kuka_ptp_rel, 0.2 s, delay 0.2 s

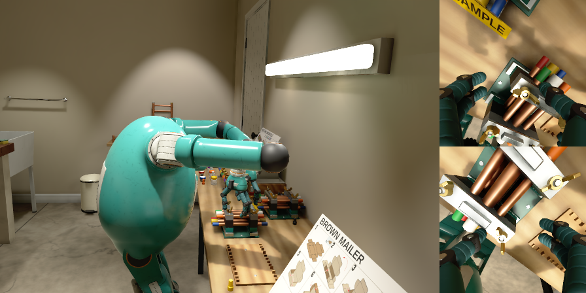R joints 89 56 -80 135 86 -78 151, 291 -104 112, -4 5 -100, 59 -80 -6, 75, tips 0 -46 146, 12 45 147, -12 45 146. L joints 91 39 -78 109 -95 80 24, 389 10 110, 3 -6 -100, 41 -91 7, 75, tips 0 47 145, 12 -45 147, -12 -45 146. Torso joints 477. Base. Camera -98 -1307 607, 25 95 -19, 97 -25 3

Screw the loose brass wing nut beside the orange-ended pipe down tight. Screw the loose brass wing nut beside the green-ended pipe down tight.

R: PTP_REL {A1 -0.13, A2 1.09, A3 0.49, A4 -0.69, A5 1.43, A6 0.27, A7 -1.98}
R: GRIP(74.5)
L: PTP_REL {A1 -0.09, A2 0.96, A3 0.33, A4 1.07, A5 0.16, A6 -0.14, A7 0.17}
L: GRIP(74.8)
